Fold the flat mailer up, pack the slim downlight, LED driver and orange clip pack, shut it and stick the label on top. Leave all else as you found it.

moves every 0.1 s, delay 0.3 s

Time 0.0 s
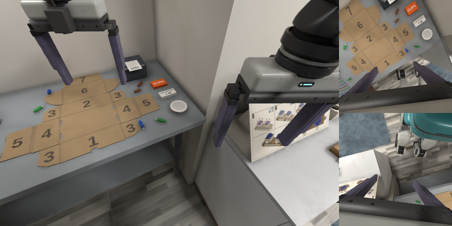C546 R541568295500600500400500498128e613513277 L452557333500600500600500502128e399508284

hold
R500498500 L500498500
R500492500e500492500 L500492500e500492500
R500484500e500483500 L500484500e500483500
R500477500e500478500 L500477500e500478500
R500473500e499477500 L500474500e501477500
R500476500e499478500 L500476500e501478500
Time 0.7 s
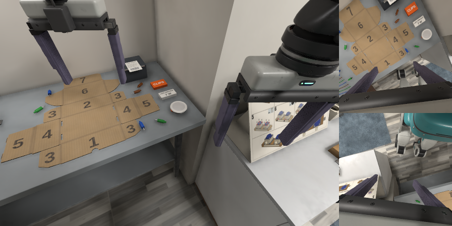C546 R541567295500600500400500498128e613513277 L452556333500600500600500502128e399508284

R500479500e500480500 L500479500e500479500
R500480500e500480500 L500479500e500479500
R500480500e500479500 L500480500e500480500
R500481500e500480500 L500481500e500480500
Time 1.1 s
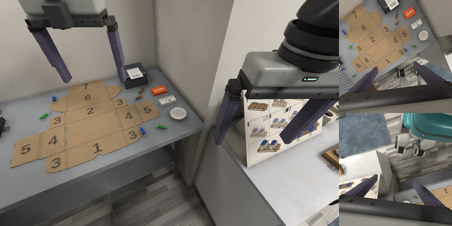C546 R541566295500600500400500498128e613514277 L452555333500600500600500502128e399508284

R500481500e500480500 L500481500e500480500
R500485500e501482500 L500484500e499482500
R500491500e501487500 L500491500e498488500
hold
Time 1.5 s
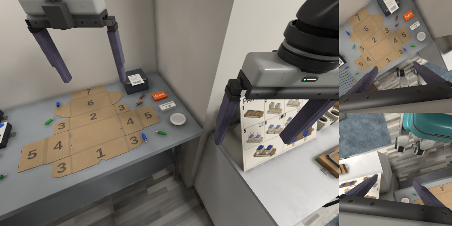C546 R541566295500600500400500498128e613513277 L452555333500600500600500502128e399507284

R500500500
hold
hold
R500500501500501500500 L501501499499498498500
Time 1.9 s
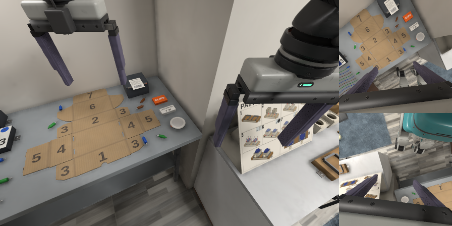C546 R541568295500600500400500498128e613513277 L452557333500600500600500502128e399508284

R500504504500507500500 L505507498496490490500
R500509507500514500500 L509514496492482481500
R499511508500517500500 L510516497490478477500
R499511508500517500500 L511515498489477477500
R500511509500517500500 L512513498488477478500
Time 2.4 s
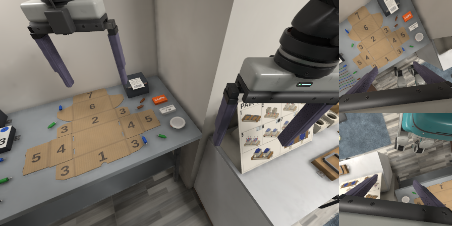C546 R541569296500600500400500503128e613514277 L453558333506600498600494508128e397510284

R501511509500517500500 L512512499488477478500
R500511509500517500500 L511512501487477479500
R500511508500517500500 L511511502487477479500e481521483
R500511508500517500500 L511510503487477479500e481519480
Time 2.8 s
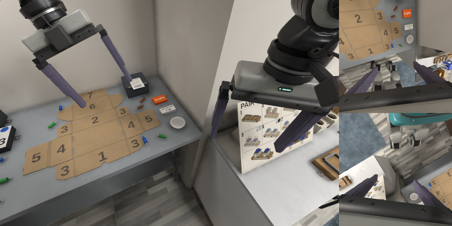C546 R541573300500600500404500528128e613515278 L458565331541591490584467544128e387521279

R500511508501517500500e499500501 L510510504487477480500
R501511508501517500500 L509510505486478480500
R500511509500517500500 L509510506486478480500
R500511509500517500500 L508509506486478481500
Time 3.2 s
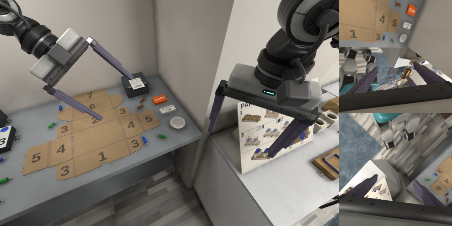C546 R541578303500600500415500552128e612517279 L463570332570571494549457576128e378531271

R500511509500517500500 L508508507485477482500
R500511508500517500500 L507509508485477482500
R500511508500517500500 L507510508485478483500
R500511509501517500500 L506510509484478484500
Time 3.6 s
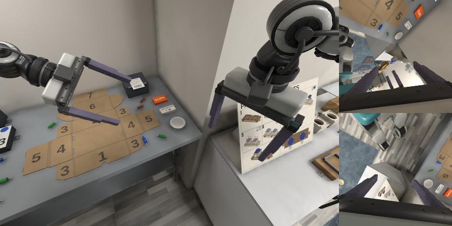C546 R541583307500600500431500573128e612518280 L467574335588547509508467594128e372539263

R500511508500517500500 L505510509483478485500
R501511508500517500500e498501502 L505510509483478486500
R500511509500517500500e498500502 L504510508483478487500
R500511509500516500500 L503510507482478488500
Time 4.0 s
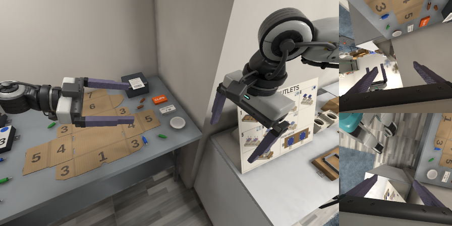C546 R541588311500600500453500588128e611520282 L470578338591529531470493595128e369545255

R500511508500516500500 L501511507482478488500
R500511508501517500500 L499511505481479489500
R500510508501516500500 L496510503480479490500
R500506505500510500500 L494509501480479491500
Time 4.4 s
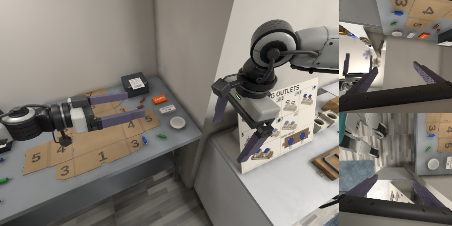C546 R541593315500600499477501597128e609520283 L472583342581523553442526577128e368548252

R500502502 L493510499480480492500e501499503
L492510498480480493500e502501505
R500500500 L491511496479480493500e503497509
L490509495479480494500e505496512
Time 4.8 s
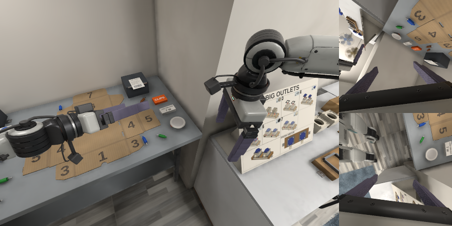C546 R542597317500600500498500600128e608522284 L471587343568528568430552548128e368548253

L490509494478480495500e507496515
L490510492478480496500e509496518
L490509490478480496500e510495519
L490508488477480497500e511492521
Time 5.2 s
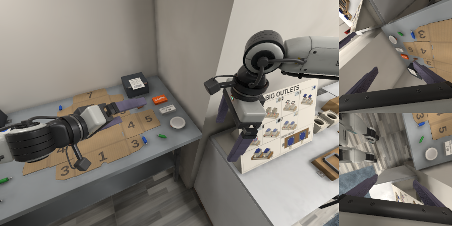C546 R541597318500600500499500600128e608522284 L467592341547547575429570501128e370548256

L490507486477479498500
L490506484477479499500
L490506482477479499500
L491504481477479500500
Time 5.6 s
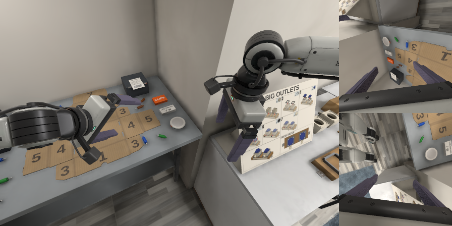C546 R541597318500600500498500600128e608522284 L463596337529569567439567457128e373545264

L491503480477479500500
L492502479476479500500
L492500478476478500500
L493499477475478501500
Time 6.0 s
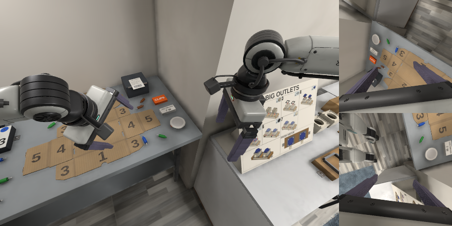C546 R541597318500600500498500600128e608522284 L458598329512588546461546421128e380542273

L495498478477480501500
L497498486486488501500
L499499495495496501500
hold
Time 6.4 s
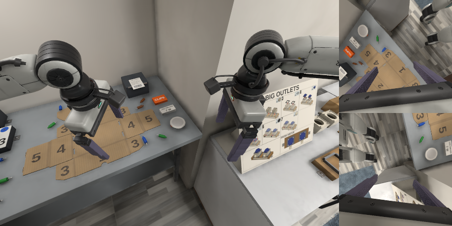C546 R541597318500600500498500600128e608522284 L455598321502598518487518402128e386540280

hold
hold
hold
B498500503
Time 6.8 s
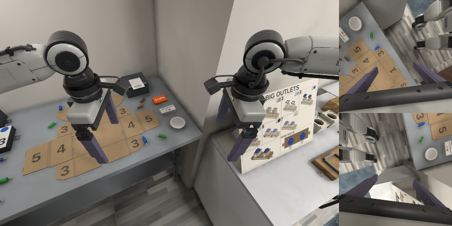C546 R541597318500600500498500600128e608522284 L454597316500600500502500400128e388540282

B493500513
B486500527
B479499541
R499499499 L498499499 B472499553
R499500500 B467498562
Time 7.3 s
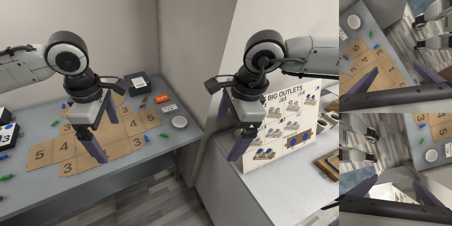C546 R541597318500600500498500600128e609522284 L454597316500600500502500400128e389540284

L499500499 B464498568
L500500499 B462497572
R500500500 L500500499 B462497573
B463497572
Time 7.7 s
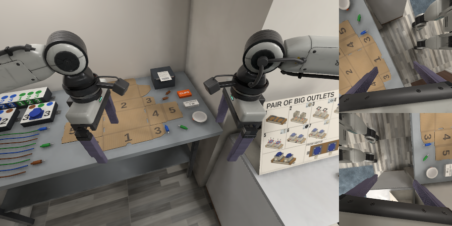C546 R541597318500600500498500600128e610522284 L454597316500600500502500400128e390540287

B465498567
B469499559
B475499548
R501500500 L501500501 B481499536
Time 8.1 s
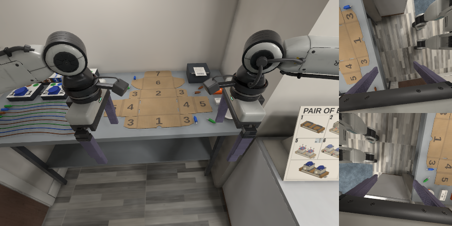C546 R541597318500600500498500600128e610522284 L454597316500600500502500400128e390540287

B488499523
L501500501 B496500511
R501501501 L501501501 B508500510
R501501501 L501501502 B521501521
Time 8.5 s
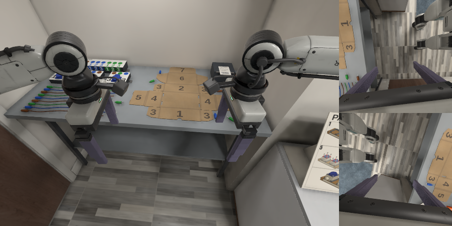C546 R541597318500600500498500600128e609522285 L454597316500600500502500400128e388540283

L499501502 B535501538
R498501502 B546502552
B555503562
B559504567
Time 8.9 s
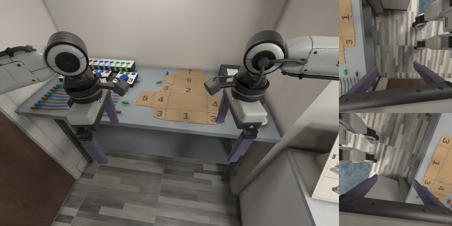C546 R541597318500600500498500600128e608522285 L454597316500600501502501400128e388540283

L499501500 B560504567
B556503563
B549503556
B538502544
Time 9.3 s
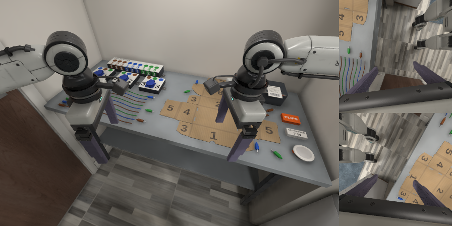C546 R541597318500600500498500600128e610522278 L454597316500600500502500400128e390540281

B526501530
L501499499 B512500514
R502499498 L502499499 B503500498
B501500484
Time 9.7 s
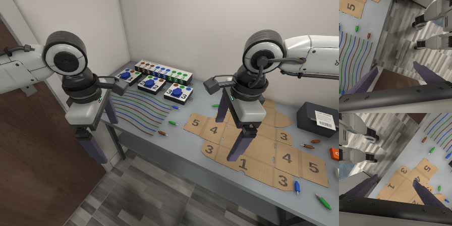C546 R541598318500600499498501600128e609522281 L454598316500600500502500400128e389540281

B504500473
L501500501 B508500462
L501500501 B511499452
R501500500 B513499443
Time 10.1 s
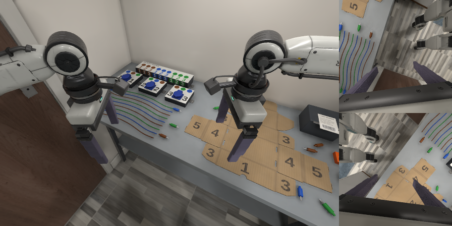C546 R542597318500600500498500600128e608522285 L454597316500600500502500400128e388540282

L501500501 B515499435
R501500500 B516499429
B517499426
L501500500500501500500 B517499424
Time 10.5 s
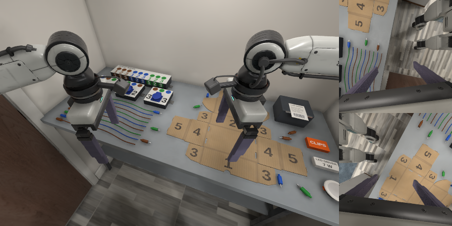C546 R542597318500600500498500600128e607522286 L454597316500600500502500400128e387540278

B516499423
B516499425
B515499429
B514499434
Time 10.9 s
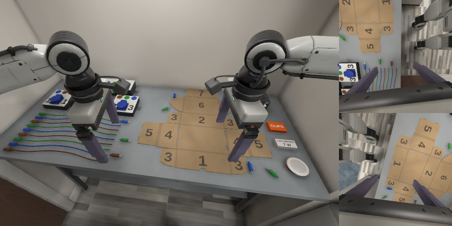C546 R542597318500600500498500600128e607522286 L455597316500600500501500400128e387540278

B513499441
B511500450
L499500499 B508500460
B506500472
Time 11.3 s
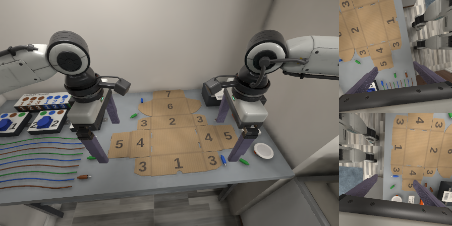C546 R542597318500600500498500600128e607522286 L455597316500600500501500400128e387540279

R499500499 B504500483
R498500500 L499500500500499500500
hold
hold
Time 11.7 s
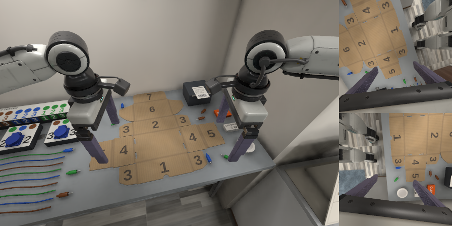C546 R542597318500600500498500600128e608522285 L454597316500600500501500400128e388540281

hold
hold
R481503494506498501460 L489512506500496500500
R462506488513496502460 L478524511500492500500
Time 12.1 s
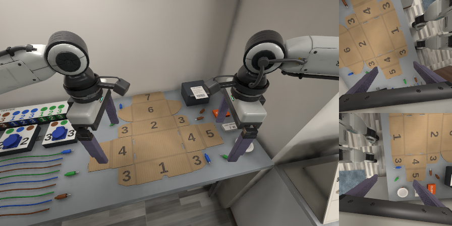C546 R541597318500600500498500600128e608522284 L454597316500600500502500400128e388540282

R454507485516494502460 L474530513500491500500
R454507486516494502460 L475529513500491500500
R455507486515495502460 L478530512501491500500
R455507485515495502478e458496521 L480531511501492500500
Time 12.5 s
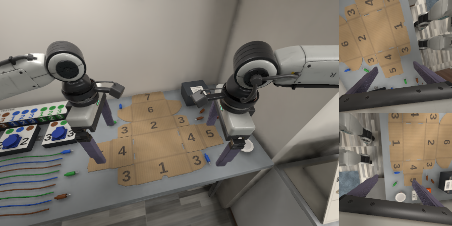C546 R531599314498599513495487599112e606522287 L448604319500600499509500400128e386542280

R455507485515495502500 L486534508500495500500
R456506486515495503500 L492533505500497500500
R458509487514495503500 L497521502
R461512488513495502500 L499507500501500500500
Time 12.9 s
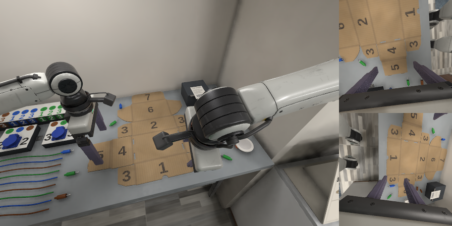C546 R511602308494593535487464592060e590521295 L439617324500600500521500402128e383547275

R472522490510496501500
R483529494506498501500
R493520498502499501500
R498507500
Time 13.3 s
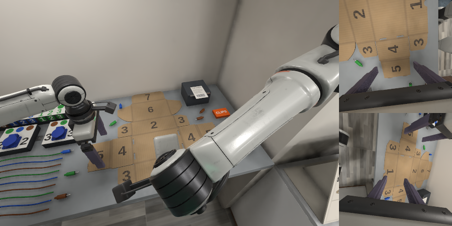C546 R493607302488584553482446582060e565524302 L438625325500600500523500403128e383551275

hold
hold
L500515500
L500529500e503509500
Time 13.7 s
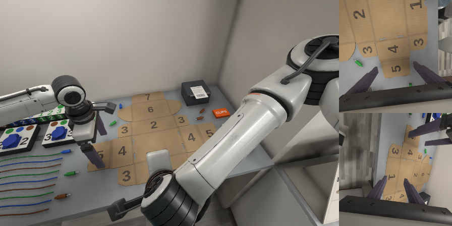C546 R490614301487582556481443580060e557531303 L438625325500600500523500403128e382551274

L501528500e503506501
L501518501e503505501
L500508500
L500504500
